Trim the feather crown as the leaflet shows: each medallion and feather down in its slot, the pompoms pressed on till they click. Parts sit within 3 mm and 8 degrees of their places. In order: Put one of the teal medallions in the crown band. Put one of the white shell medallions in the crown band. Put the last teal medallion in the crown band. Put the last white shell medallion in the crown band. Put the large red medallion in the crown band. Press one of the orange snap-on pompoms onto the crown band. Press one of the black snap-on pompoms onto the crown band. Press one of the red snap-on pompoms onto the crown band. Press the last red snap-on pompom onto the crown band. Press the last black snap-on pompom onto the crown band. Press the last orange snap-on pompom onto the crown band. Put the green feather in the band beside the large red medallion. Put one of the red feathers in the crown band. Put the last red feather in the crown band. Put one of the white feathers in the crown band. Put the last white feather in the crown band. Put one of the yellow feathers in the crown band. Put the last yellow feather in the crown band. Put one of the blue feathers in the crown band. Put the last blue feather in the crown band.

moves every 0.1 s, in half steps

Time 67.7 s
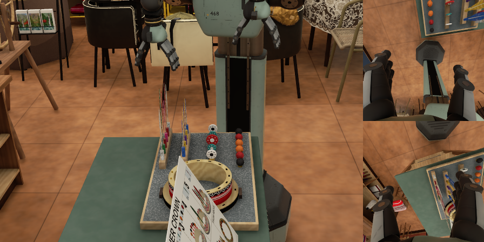C527 R468666693500600499596500471126t500425645i523574647m500574647r477574647e423572749 L557645682500600501404500529126t500576645i523426647m500426647r477426647e631559695

R501498503 L501498503
R501494503 L501494503
R501482503e502484496 L501482503e498484499
R501468503e500468496 L501468503e497468496
R502454501e502458496 L501454503e497456496
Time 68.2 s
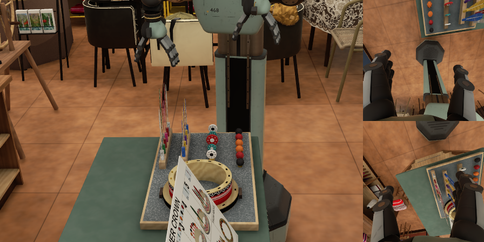C527 R468663693500600499596500471126t500425645i523574647m500574647r477574647e423568749 L557641682500600501404500529126t500576645i523426647m500426647r477426647e631555695

R501446503e503454499 L503446504e499454502
R501448503e503456499 L501448503e499456502
R501456503e501460498 L501456503e496460498
R502458501e502460496 L502460501e496460498
R500458500e502458496 L500458500e496458498
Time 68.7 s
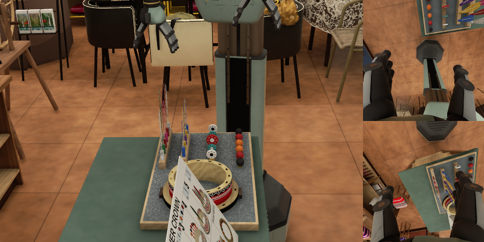C527 R468648693500600499596500471126t500425645i523574647m500574647r477574647e423556750 L557627682500600501404500529126t500576645i523426647m500426647r477426647e631543696

R501460503e500460496 L499460502e497460496
R501458503e500460496 L501460503e497460496
R501464503e500462496 L503464504e497462496
R501474503e499468493 L501474503e497468494
L501490503
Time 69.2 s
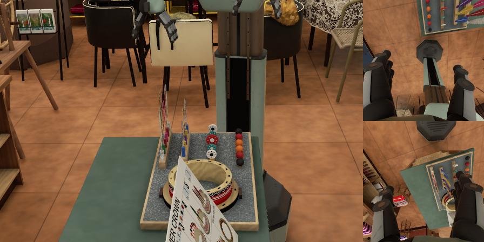C527 R468640694500600499596500471126t500425645i523574647m500574647r477574647e423546749 L557619682500600501404500529126t500576645i523426647m500426647r477426647e631533695

hold
hold
hold
hold
B500501499
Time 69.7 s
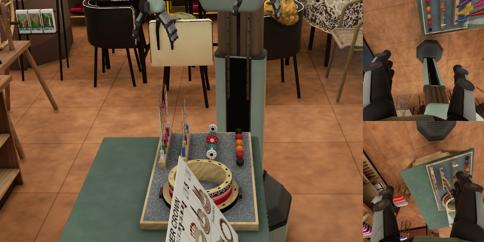C527 R468640693500600499596500471126t500425645i523574647m500574647r477574647e423546749 L557619682500600501404500529126t500576645i523426647m500426647r477426647e631532695

B500507496
B499518490
B499530483
B499540476
B500548472
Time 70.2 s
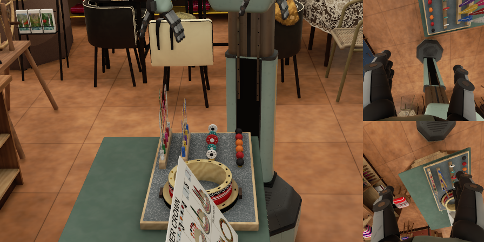C527 R474640695501600499594499466126t500425645i523574647m500574647r477574647e433546752 L563619679501600501406500534126t500576645i523426647m500426647r477426647e639533688

B500555468
B500561464
B499562463
B500563463
B500563462
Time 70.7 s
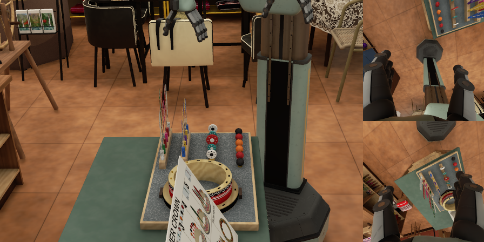C527 R497640694500600499588500453126t500425645i523574647m500574647r477574647e461546757 L582619666500600501412500548126t500576645i523426647m500426647r477426647e655532666

B500560464
B499554468
B499546473
B499538478
B500529483
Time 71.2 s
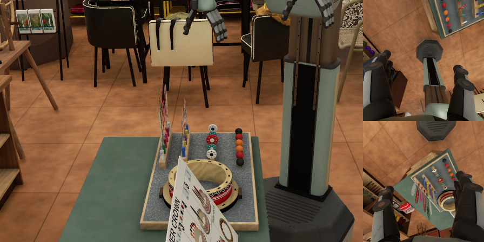C527 R513640692500600500583500444126t500425645i523574647m500574647r477574647e485546759 L595619655500600501418500557126t500576645i523426647m500426647r477426647e667532646

B500517489
B500508495
B501508492
B503519481
B506532467
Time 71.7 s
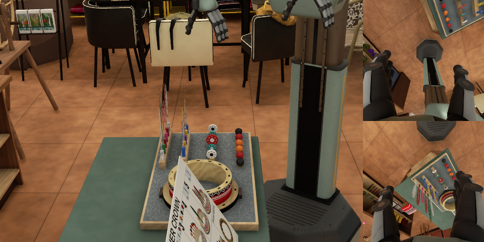C527 R514640694501600499579499439126t500425645i523574647m500574647r477574647e491546760 L593618652501600500421501561126t500576645i523426647m500426647r477426647e669532639

B508544457
B510552449
B512558444
B513560440
B513559441
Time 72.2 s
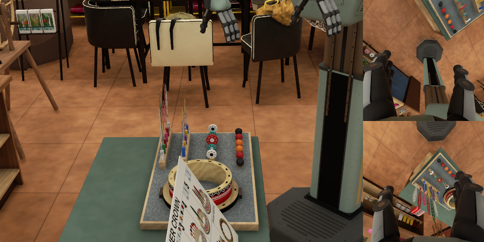C527 R525640691500600500565500424126t500425645i523574647m500574647r477574647e514546762 L595619634500600501435500576126t500576645i523426647m500426647r477426647e665532609

B511553446
B510547452
B508538461
B505526474
B502514486
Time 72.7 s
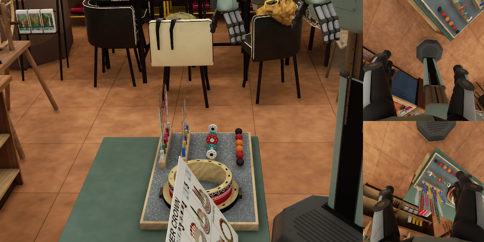C527 R531640689500600500554500416126t500425645i523574647m500574647r477574647e532546762 L592619622501600501446499584126t500576645i523426647m500426647r477426647e656532586

B501506495
B503506497
B506512493
B510520489
R505498487 B513527486
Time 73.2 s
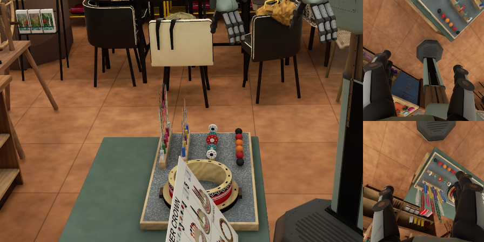C527 R531640687500600499551499414126t500425645i523574647m500574647r477574647e535546758 L590618619501600500449500586126t500576645i523426647m500426647r477426647e654532579

B516534483
B518539479
B521543476
B524547473
B526553471
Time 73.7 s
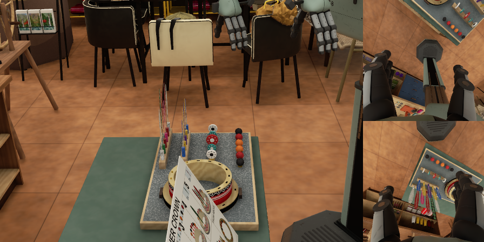C527 R532640671500600499543499410126t500425645i523574647m500574647r477574647e542546743 L585618598501600500457500590126t500576645i523426647m500426647r477426647e645532555

B528556469
B529558468
B530560467
B532564465
B533564464
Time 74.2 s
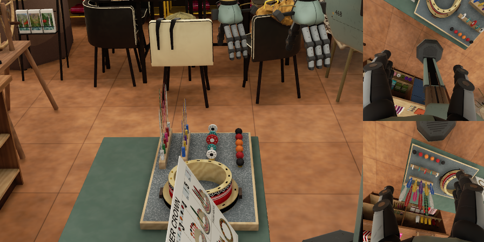C527 R531640649500600499532500405126t500425645i523574647m500574647r477574647e550546720 L574619570501600500469500595126t500576645i523426647m500426647r477426647e629532521

B532564464
B531563465
B531562466
B531560467
B529557468
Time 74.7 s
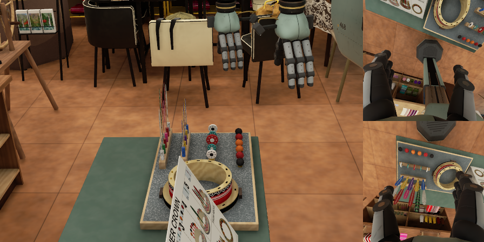C527 R527640627500600500519500402126t500425645i523574647m500574647r477574647e555546695 L559619543501600500481500598126t500576645i523426647m500426647r477426647e607532487

B527555470
B525550472
B523546475
B520542477
B517536480
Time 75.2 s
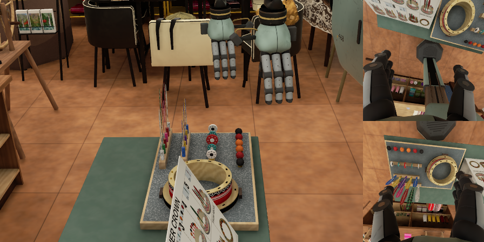C527 R522640611500600500509500400126t500425645i523574647m500574647r477574647e557546675 L545619524501600500491500600126t500576645i523426647m500426647r477426647e587532463

B514530483
B511524487
B508517491
B506511494
hold
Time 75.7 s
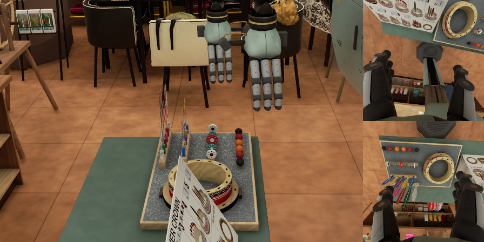C527 R520640605500600500505500400126t500425645i523574647m500574647r477574647e557546667 L540619517501600500495500600126t500576645i523426647m500426647r477426647e577532453

hold
hold
hold
hold
hold
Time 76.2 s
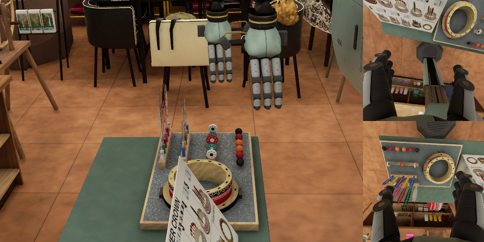C527 R520640605499600500505500400126t500425645i523574647m500574647r477574647e557546667 L540619518501600500495500600126t500576645i523426647m500426647r477426647e577532453

hold
Ri500505498r500505498
Ri500514493r500514493
Ri500523487r500523487
hold
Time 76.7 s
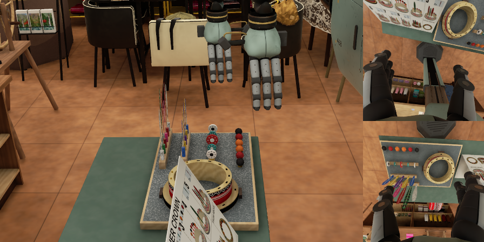C527 R520640605500600500505500400126t500425645i523591638m500574647r477591638e557546667 L540619518501600500495500600126t500576645i523426647m500426647r477426647e577532453

Ri500513491r500513491
Ri500509493r500509493
hold
hold
R503498504500496500500t500502500m500499500 L502498483
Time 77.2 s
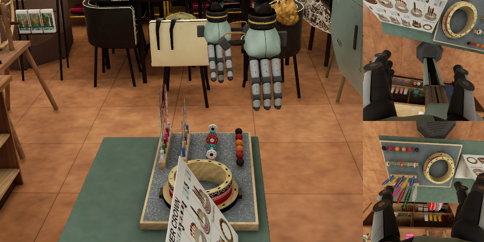C527 R520640605500600500506500400126t500424645i523603629m500574647r477603629e557546667 L540619517501600500495500600126t500576645i523426647m500426647r477426647e577532453

R503500508500490500500t500505500m500495500 L502498462
R501514512500482500500t500508500m500492500 L500500448
R499534515500476500500t500510500m500490500 L499500441
R496552521500472500500t500510500m500490500 L497500449
R496562525500466500500t500509500m500490500 L499498463
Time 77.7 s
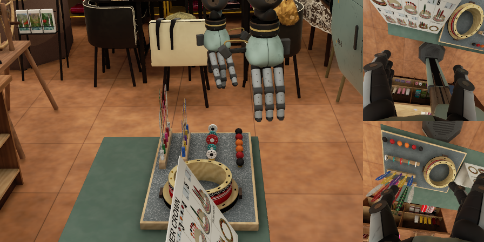C527 R519649610500600500526500403106t500437646i523603629m500560647r477603629e556549669 L539619504501600501495499600126t500576645i523426647m500426647r477426647e582536444

R497566528500464500500t500507499m500489499 L500498482
R498566526499462502500t500506499m500489499e483548516
R498566526499462502500t500506500m500489500e484550517
R498566526500464500500t500507500m500490500e485552515
R497564523500464500500t500508500m500489500e487554516
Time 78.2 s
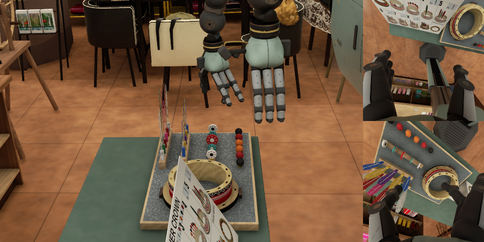C527 R517665616500600500555499417083t500445645i523603629m500546647r477603629e552562673 L539619503501600500495500600126t500576645i523426647m500426647r477426647e584537443

R497566523499462502500t500509500m500495500e489552512
R497566523499464502500t500509500m500495500e491556513
R499566524500464500500t500509500m500496500e493556514
R498566526500464500500t500509499m500496500e495556513
R498566526499462502500t500504500m500499500e497556510
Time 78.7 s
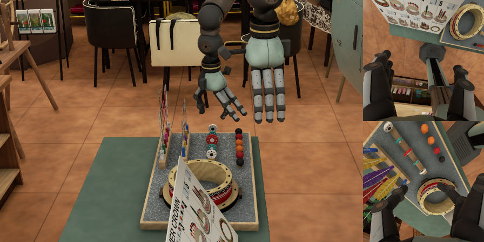C527 R516686623501600500583499444061t500458645i523603629m500537646r477603629e550577677 L539619503501600500495500600126t500576645i523426647m500426647r477426647e584537443

R497566523499462502500t500505499i500499501m500487498r500499501e502556514
R497564523499464502500t500501500i500499500m500499500r500499500e499552506
R497566523499464502500t500504500e500552504
R497564523501464503500i500501499r500501499e502550505
R498562521501464503500t500502500i500502498r500502498e496538498
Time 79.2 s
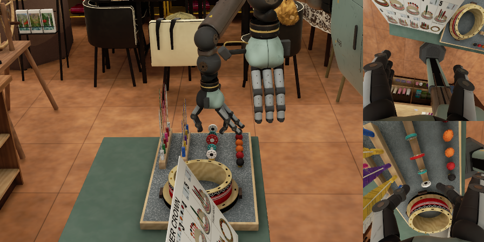C527 R515704630500600500597500475056t500462645i523599632m500535646r477599632e550591680 L539619503501600500495500600126t500576645i523426647m500426647r477426647e584537443

R500558518500468500500e494528495 Le497500501
R499544511500476500500i500504496r500504496e497528496
R502532505499482502500i500504496r500504496e499532497
R502516501499490502500e504522502
Re502510501
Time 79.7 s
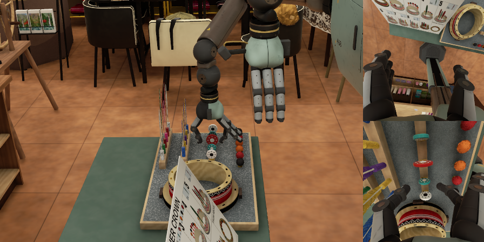C527 R514714632500600500600500493056t500462645i523599632m500536646r477599632e551598680 L539619503501600500495500600126t500576645i523426647m500426647r477426647e584537443

hold
hold
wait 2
L504498500
R504496500 L505498498
hold
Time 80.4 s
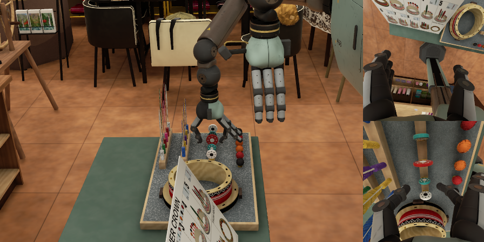C527 R514714632500600500600500493056t500462645i523599632m500536646r477599632e551598680 L539619503501600500495500600126t500576645i523426647m500426647r477426647e584537443

hold
hold
R503512499t500502500i500504497m500498500r500504497
R504524500t500505500m500495500
R504528500t500508500m500492500
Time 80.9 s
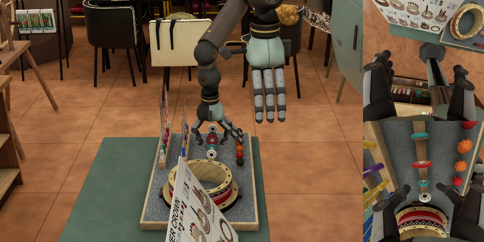C527 R515715632500600500600500492055t500463645i523600631m500535646r477600631e550600680 L539619503501600500495500600126t500576645i523426647m500426647r477426647e584537443

R503526499t500511500m500490500
R503518499t500512500m500489500
R502508501t500512500m500488500
Rt500502500m500497500
R503500499t500507498i500498502m500490497r500497502
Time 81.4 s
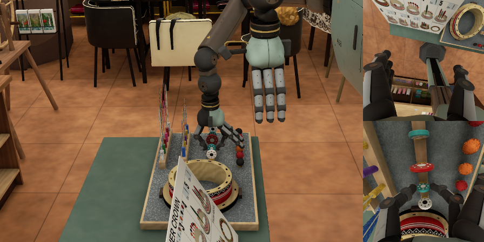C527 R515721632500600500600500493027t500476645i523602629m500521647r477603629e550602679 L539619503501600500495500600126t500576645i523426647m500426647r477426647e584537443

Rt500512496i500495505m500482493r500494505
Rt500516494i500494505m500477490r500494505
Ri500493505m500478491r500494505
Rt500516494i500494505m500478491r500494505
R503494499i500493505r500493505
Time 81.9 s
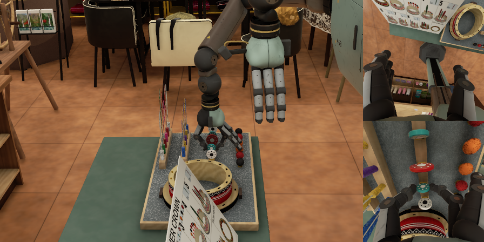C527 R515721632500600500600500492024t500478644i523595635m500519646r477595635e550602679 L539619503501600500495500600126t500576645i523426647m500426647r477426647e584537443

R503478499i500493504r500493504
R503458499i500494504r500495503
R501438498500498500500i500494504r500494504
R497424492500496500500i500493504r500493504e502458505
R493424483500496500500i500496502r500495503
